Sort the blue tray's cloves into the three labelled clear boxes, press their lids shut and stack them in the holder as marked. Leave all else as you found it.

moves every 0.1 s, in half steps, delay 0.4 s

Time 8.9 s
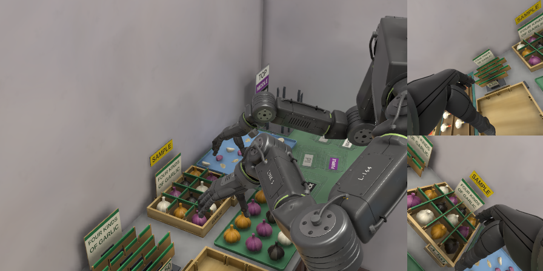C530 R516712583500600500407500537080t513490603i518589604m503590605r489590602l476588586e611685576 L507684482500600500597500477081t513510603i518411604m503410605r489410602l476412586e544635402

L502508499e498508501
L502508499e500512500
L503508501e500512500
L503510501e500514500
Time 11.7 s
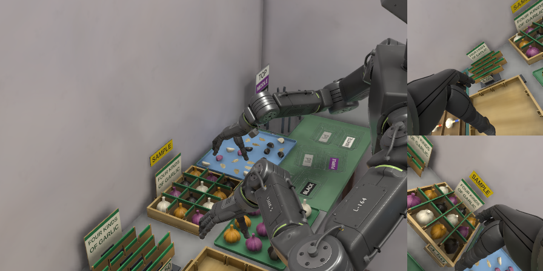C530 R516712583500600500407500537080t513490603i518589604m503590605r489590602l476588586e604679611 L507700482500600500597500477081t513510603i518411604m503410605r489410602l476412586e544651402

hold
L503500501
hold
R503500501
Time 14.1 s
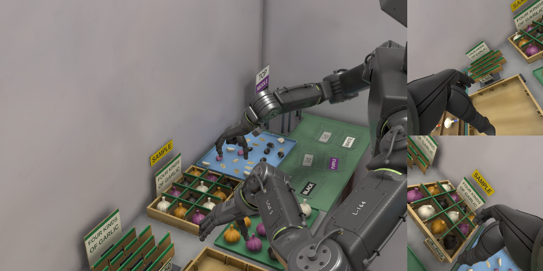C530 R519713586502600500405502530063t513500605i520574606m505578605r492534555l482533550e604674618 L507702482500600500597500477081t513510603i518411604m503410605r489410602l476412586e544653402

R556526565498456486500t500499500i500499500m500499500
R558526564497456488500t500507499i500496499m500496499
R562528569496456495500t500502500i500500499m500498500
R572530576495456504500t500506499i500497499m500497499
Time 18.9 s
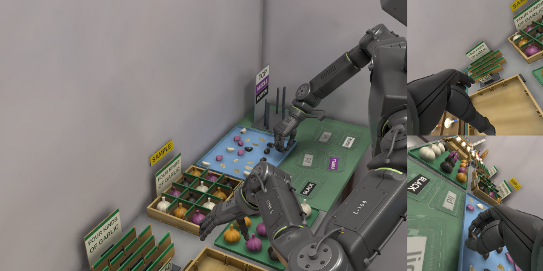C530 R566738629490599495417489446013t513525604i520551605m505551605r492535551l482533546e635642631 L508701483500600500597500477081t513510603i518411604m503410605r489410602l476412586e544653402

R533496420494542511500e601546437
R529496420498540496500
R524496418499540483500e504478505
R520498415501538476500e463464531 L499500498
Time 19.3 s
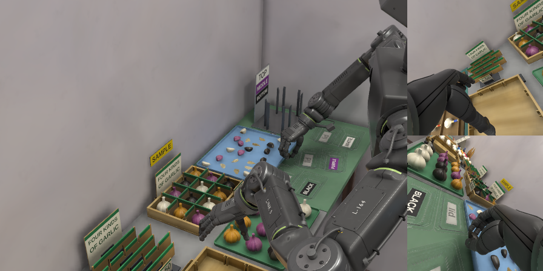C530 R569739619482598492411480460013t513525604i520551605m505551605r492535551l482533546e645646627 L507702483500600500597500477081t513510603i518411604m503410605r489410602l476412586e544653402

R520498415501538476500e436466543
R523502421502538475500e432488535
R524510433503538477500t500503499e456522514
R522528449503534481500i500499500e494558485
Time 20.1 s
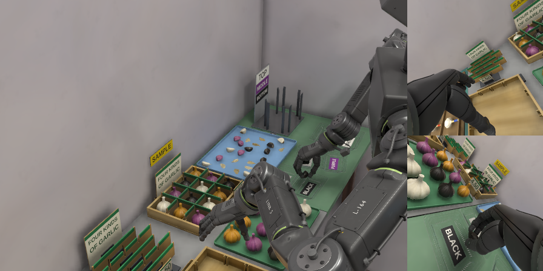C530 R577739591494600499400494507013t513525604i520551605m505551605r492535551l482533546e648647626 L507702482500600500597500477081t513510603i518411604m503410605r489410602l476412586e544653402

Rt500498500i501503500m500503500
Rt500497500i500504500m500504500r500500501l500500501
Rr500500502
Ri500503500m500503500
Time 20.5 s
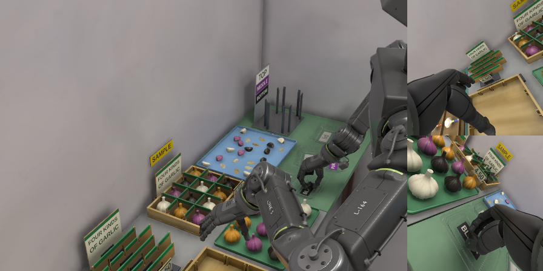C530 R580747587500600500402500522015t513524604i520552605m505552605r492535551l482533546e651660620 L508701482500600500597500477081t513510603i518411604m503410605r489410602l476412586e544653402

Rr500500502l500500501e507502495
Rr500500502l500500501e518508486
Rl500500501e526512478
Rl500500501
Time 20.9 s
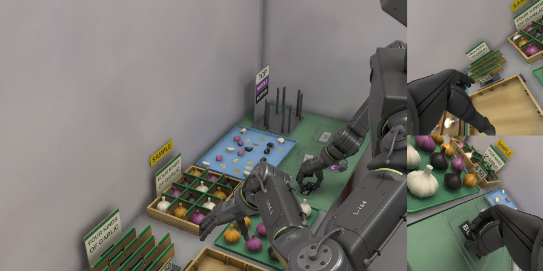C530 R580747587500600500403500522021t513522604i520555605m505556605r492535552l482533547e651660620 L507701482500600500597500477081t513510603i518411604m503410605r489410602l476412586e544653402

Rr500499501l500500501
hold
Rl501500501
hold
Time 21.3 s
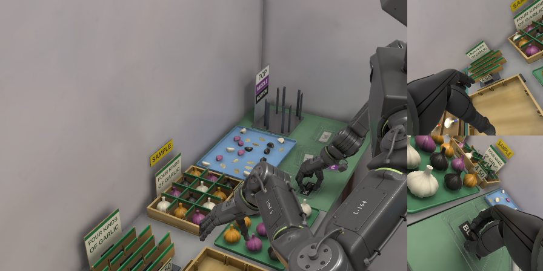C530 R580747587500600500402500522023t513521604i520557605m505557605r492534554l482533548e653661618 L507702482500600500597500477081t513510603i518411604m503410605r489410602l476412586e544653402

hold
R502486499500498500500
R501472502501494502500t500496500i500504500m500504500e478466529
R494456511501488506500t500494500i500507500m500506500e457436551
R485450526501482513500e439416561
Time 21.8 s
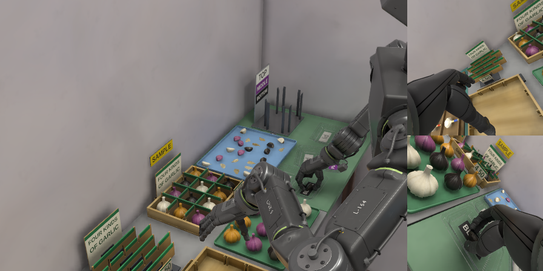C530 R580747587500600500403500522023t513521604i520557605m505557605r492534555l482533550e655661617 L507702482500600500597500477081t513510603i518411604m503410605r489410602l476412586e544652402

R471460545500478522500e438416555
R461478560502476530500e453436537
R454492572502476536500e480470515
R452498577502476534500e508496499
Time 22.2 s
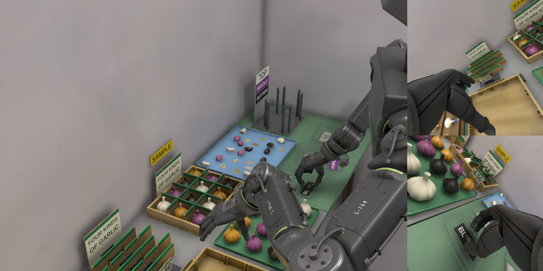C530 R579742588498600500402498518031t513517604i520561605m505562605r492534555l482533550e651656621 L508701482500600500597500477081t513510603i518411604m503410605r489410602l476412586e544652402

R449500585503476516500e502502499
R443500592503476497500e479498507
R440500589504478485500
R443498581504482483500
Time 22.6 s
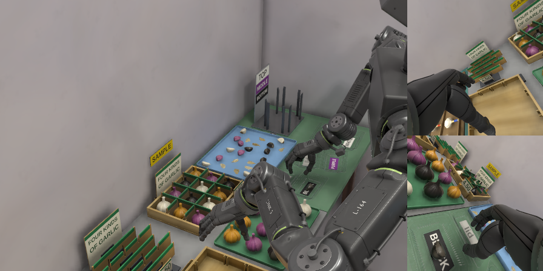C530 R571738599480598500402480504035t513516604i520564605m505563605r492534555l482533550e643645628 L507702482500600500597500477081t513510603i518411604m503410605r489410602l476412586e544653402

R448498572504482483500
R454496565502484484500
R456496565504484483500
R462496558503486486500
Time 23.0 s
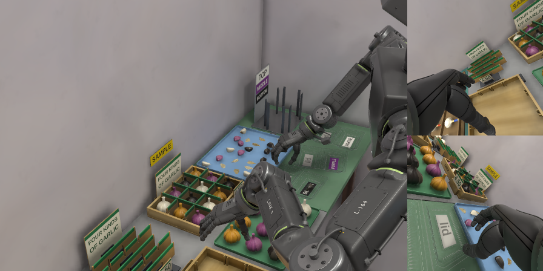C530 R561739614481598498402481489035t513516604i520564605m505563605r492533555l482533550e641645629 L508701482500600500597500477081t513510603i518411604m503410605r489410602l476412586e544653402

R469498546503488488500
R481498528
hold
R499498503
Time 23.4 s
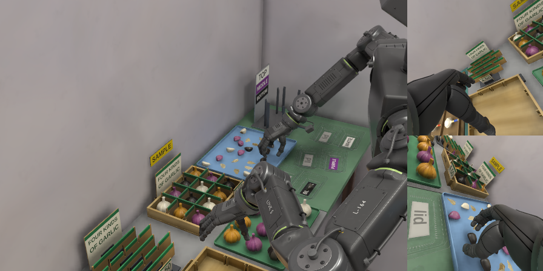C530 R553739626491600498403491479035t513516604i520564605m505563605r492533555l482533550e632645631 L508701482500600500597500477081t513510603i518411604m503410605r489410602l476412586e544653402

hold
hold
R499500498
R493506494502506499500t500504500i500496500m500495500
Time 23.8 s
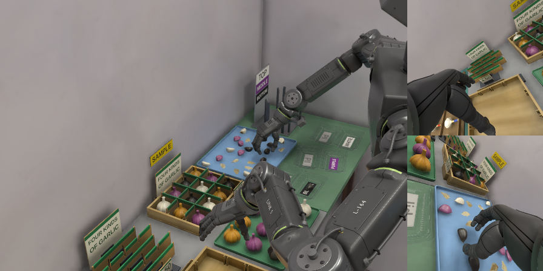C530 R550739631496600498403495475035t513516604i520564605m505563605r492534555l482533550e629648631 L508701483500600500597500477081t513510603i518411604m503410605r489410602l476412586e544653402

R486514488502512499500
R480524484500518500500t500504500
R480532483500518500500t500504501i500497501m500495500
R486532487501514502500i500497500m500495500
R492528492t499503500i500496500m500495500
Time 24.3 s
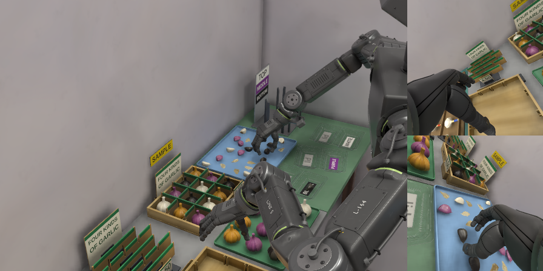C530 R549740631496600499403496477032t513517604i520562605m505561605r492533555l482533550e628648631 L508701482500600500597500477081t513510603i518411604m503410605r489410602l476412586e544653402

R498518496t499505500i500495500m500495500
R502508499500500500500t500505499m500495500
R502502499t500505500i500496500m500495500
R502502499t500501500i500495500m500499500
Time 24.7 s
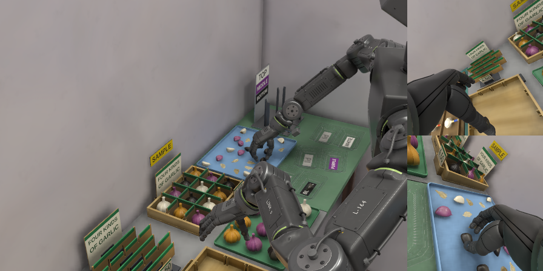C530 R545745628496600500401496486023t513521605i520558605m505555605r492534555l482533550e625652630 L507702482500600500597500477081t513510603i518411604m503410605r489410602l476412586e544653402

Ri500495500
Ri500495500
Rt500502500i500498500m500499500
Rt500507498i499498499m500496498r500500499
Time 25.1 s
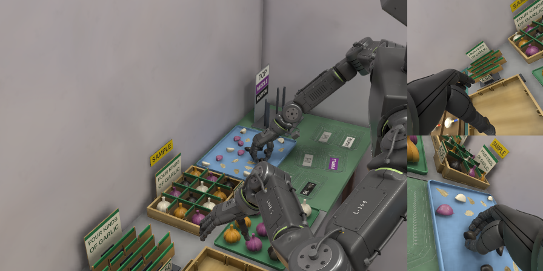C530 R545747628496600500401496487015t513524605i520553605m505551606r492533555l482533550e624654629 L508701482500600500597500477081t513510603i518411604m503410605r489410602l476412586e544652402

Rr500500498l500500498
R502500499t500508498i499498499m500496499r500500497
R501488497l500500498
R504472494r500500498l500500498
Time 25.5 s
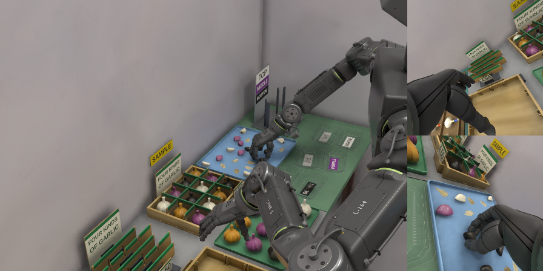C530 R545747628496600500401496487014t513524605i520550606m505551606r492533555l482533550e624654629 L508702482500600500597500477081t513510603i518411604m503410605r489410602l476412586e544653402

R514458481500504500500r500501498
R526450463499508498500
R538460440499512498500
R548476425499516498500
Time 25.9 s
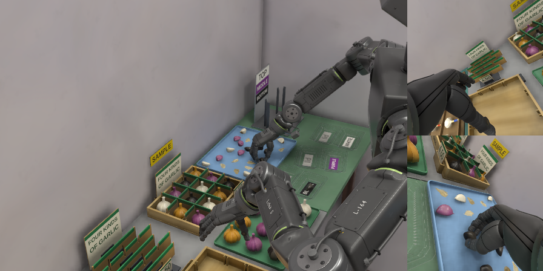C530 R545746628496600499401496487013t513525605i520550605m506551606r492533553l482533547e624654630 L507702482500600500597500477081t513510603i518411604m503410605r489410602l476412586e544653402

R555490414502518499500
R561496404500522500500
R566498396500524500500e553524482
R570498390499526498500
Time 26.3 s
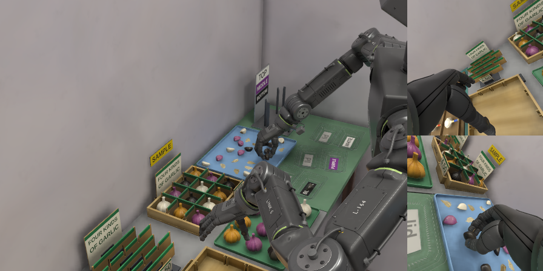C530 R550739621497600499400497491013t513525605i520550605m506551606r492534551l482533546e629647631 L508701482500600500597500477081t513510603i518411604m503410605r489410602l476412586e544653402

R574498388499526498500
R573498391499524498500
R566504400501522497500
R551522422501516497500
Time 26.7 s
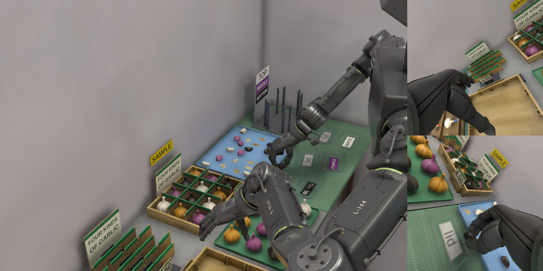C530 R560739604498600500400498504013t513525605i520550605m506551606r492534551l482533546e637648629 L507702482500600500597500477081t513510603i518411604m503410605r489410602l476412586e544653402

R536538446499512498500t500504499m500497499
R520546470t500501500i500499500m500499500
R510540487t500499500i500501500m500501500
R505524496t500499500i500502500m500502500
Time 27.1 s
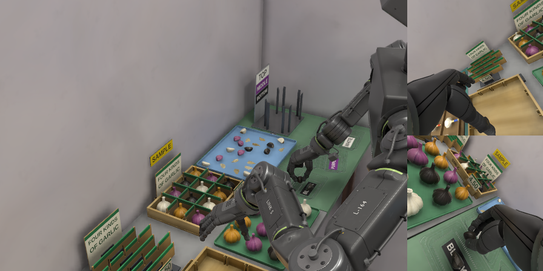C530 R572739586499600500402499519013t513525605i520550605m506551606r492534551l482533546e648657622 L508701482500600500597500477081t513510603i518411604m503410605r489410602l476412586e544653402

R502510499t500498500i500503500m500503500
Rt500498500i500503500m500503500
Rt500497500i500505500m500506500r500500501l500500501
Rt500498500m500504499r500500502
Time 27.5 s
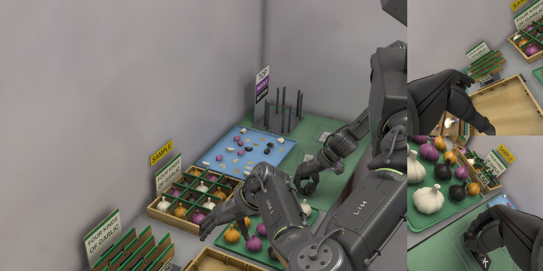C530 R575746581500600500403500522015t513524605i520551605m506551606r492534551l482533546e653667614 L507702482500600500597500477081t513510603i518411604m503410605r489410602l476412586e544653402

R502498499t500499500i500503500r500500503l500500502
R503488501r500500502
R502474504500504500500t500499500i500502500m500501500r500500502
R493458525500506496500t500494500i500507500m500506500l500500501
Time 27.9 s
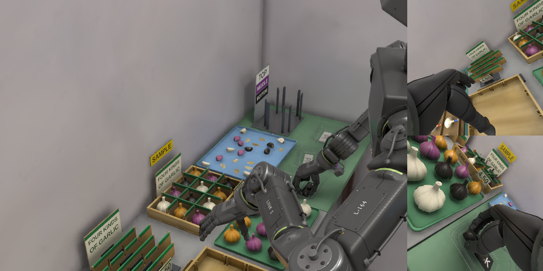C530 R575747581500600500403500522022t513521605i520555605m506556606r492534551l482533547e653668614 L508701482500600500597500477081t513510603i518411604m503410605r489410602l476412586e544653402

R484452550498510490500l500500501
R474462581496508484500r500500501
R464480604493508479500l500500501
R460492619495508478500
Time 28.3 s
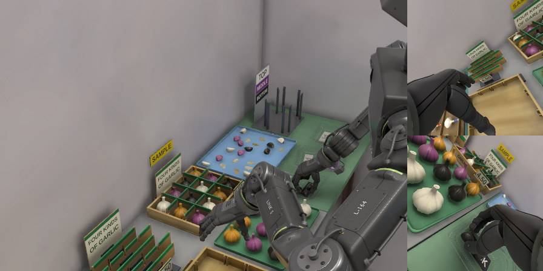C530 R575744581500600500403500523025t512520605i520558605m506558605r492534554l482533548e653667615 L508702482500600500597500477081t513510603i518411604m503410605r489410602l476412586e544653402

R457496625497508482500
R460496626500510496500
R462496625504510509500
R466496623508510518500
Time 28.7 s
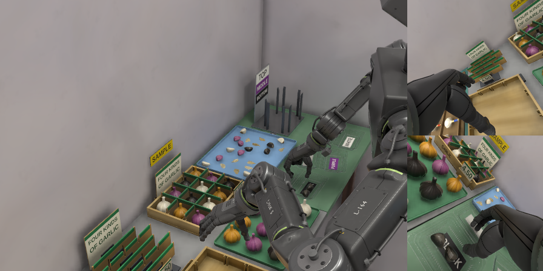C530 R571739595510599497405510528036t512515605i520564605m506563605r492534555l482533549e646656624 L507702482500600500597500477081t513510603i518411604m503410605r489410602l476412586e544653402

R467498621509508520500
R468500614509508520500
R470502604509508520500
R478502581507506517500
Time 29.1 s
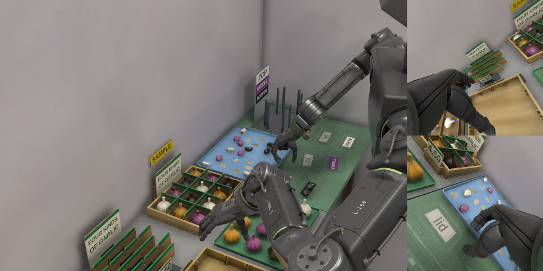C530 R564739618512599496407512533036t512515605i520564605m506563605r492534555l482533550e638647629 L507701482500600500597500477081t513510603i518411604m503410605r489410602l476412586e544653402

R485502556505504511500
R491502530
R497500512502502504500
hold
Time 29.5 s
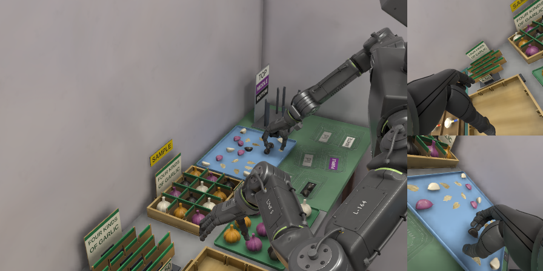C530 R557739638500600500408500538036t512515605i520564605m506563605r492534555l482533550e637647630 L507701482500600500597500477081t513510603i518411604m503410605r489410602l476412586e544653402

hold
hold
R492508497502500499500t500506500i500495500m500495500
R481516497
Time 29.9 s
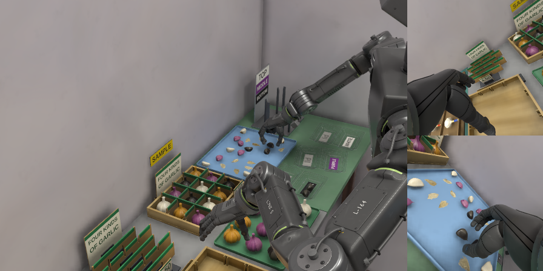C530 R555739644496600501408496539036t512515605i520564605m506563605r492534555l482533550e637649629 L508701482500600500597500477081t513510603i518411604m503410605r489410602l476412586e544653402

R475526498t500502500i500497500m500498500
R474532496t500506499i500497500m499498500r500500499
R481532497t500502500m500498500r500499500
R490528498t500505500i500495500m500495500
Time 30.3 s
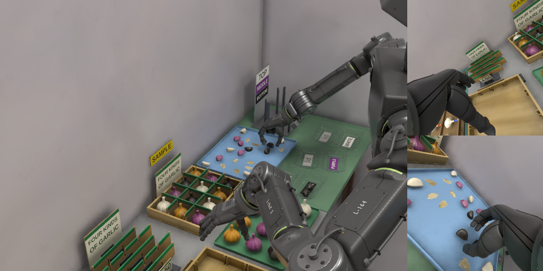C530 R555740644496600502408496540032t512517605i520562605m506561605r492534555l482533550e637650629 L508701482500600500597500477081t513510603i518411604m503410605r489410602l476412586e544653402

R499516498t500504500i500495500m500495500r500500501
R501508497t500504500i500495500m500495500
Rt500505500i500494500m500495500
Rt500505500i500494500m500495500
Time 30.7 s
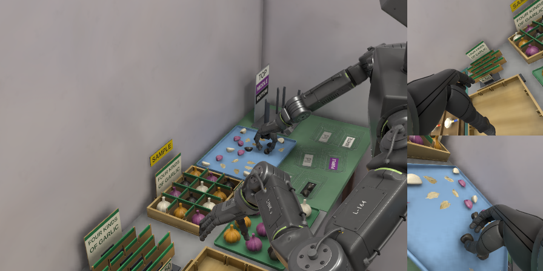C530 R550746643496600502408496539022t513522605i520557605m505557605r492533555l482533550e634659626 L507701483500600500597500477081t513510603i518411604m503410605r489410602l476412586e544653402

Rt500501500i500494500m500499500
Rt501505498i500498499m500498499r500500499
Rt501507498r500500498l501500498
Rt501509498i499498499m500496499r500500497
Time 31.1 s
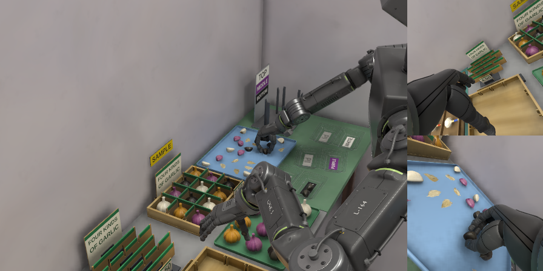C530 R550747643496600502408496539015t512525605i520552606m505553606r492534556l482533550e634660626 L508701482500600500597500477081t513510603i518411604m503410605r489410602l476412586e544653402

Ri499497499m500497499
R502500499r500500498l500500498
R502488499
R505472496
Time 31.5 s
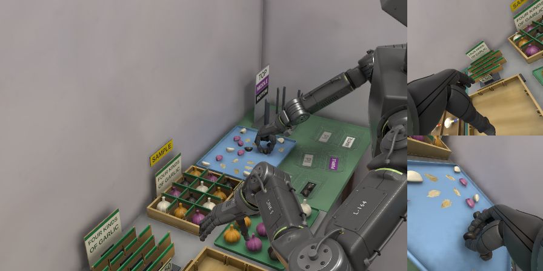C530 R550747643496600502408496540014t512525605i520551605m506552605r492534554l482533549e633660626 L508702482500600500597500477081t513510603i518411604m503410605r489410602l476412586e544653402

R519454479500498500500r500501498
R537448454500496500500
R557460424499492498500e534432514
R570478403499488498500
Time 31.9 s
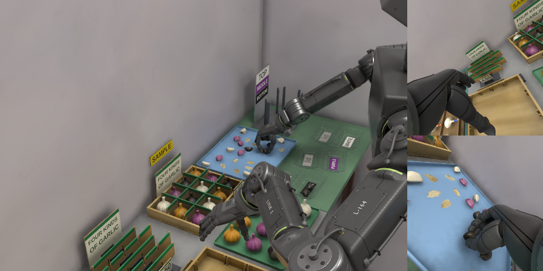C530 R550746643496600502408496539013t512526605i520551606m506551605r492534552l482533547e634660626 L507702482500600500597500477081t513510603i518411604m503410605r489410602l476412586e544653402

R579494390498488496500
R582498387498488496500
R584498386498488496500
R585498388499486498500
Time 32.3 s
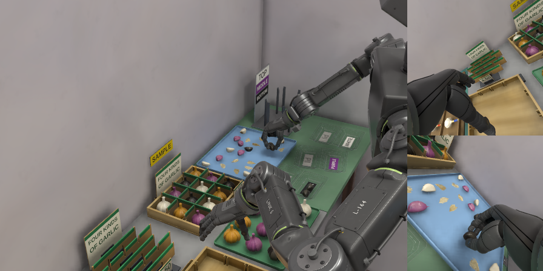C530 R557739635497600502407496537013t512526605i520551606m506551605r492535551l482533546e638651628 L508701482500600500597500477081t513510603i518411604m503410605r489410602l476412586e544653402

R584500390497488499500
R580504396498488496500
R562520417498490496500
R544536440t501505499
